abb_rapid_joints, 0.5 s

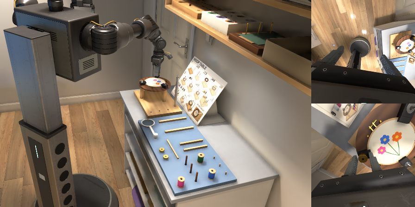R joints 89 -3 -140 38 -54 36 -142, 680 -160 160, 0 -1 -100, -96 -27 0, 34. L joints 143 31 -117 122 -68 39 -157, 420 222 499, 0 0 -100, 42 -91 0, 110. Torso joints 846. Base. Camera -809 -1058 930, 74 45 -50, 54 -84 5
T_ROB_R: MoveAbsJ [89.4,-3.1,-139.8,38.3,-53.6,36.1,-141.9], vmax, fine, tool0;
T_ROB_R: g_MoveTo 34.3;
T_ROB_L: MoveAbsJ [143.2,31.1,-117.2,122.1,-68.4,39.0,-157.4], vmax, fine, tool0;
T_ROB_L: g_MoveTo 110.0;
Set_torso [846.3];
Set_base [0.0,0.0,0.0];

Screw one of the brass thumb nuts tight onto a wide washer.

T_ROB_R: MoveAbsJ [89.4,-3.2,-139.8,38.2,-53.6,36.2,-141.7], vmax, fine, tool0;
T_ROB_R: g_MoveTo 0.3;
Set_base [0.0,-0.1,0.0];
